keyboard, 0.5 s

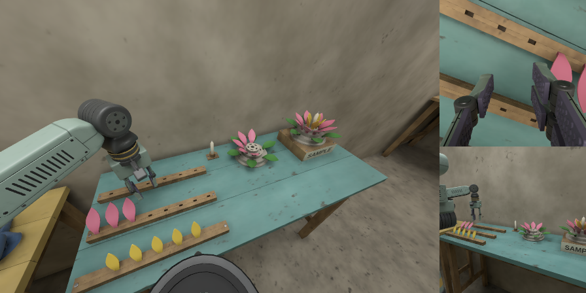R -234 399 267, 0 100 0, -72 0 -69, 41. Base. Camera 1349, 0 65 76, 100 0 0

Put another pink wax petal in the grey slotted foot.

> a55 f24 s30 e19
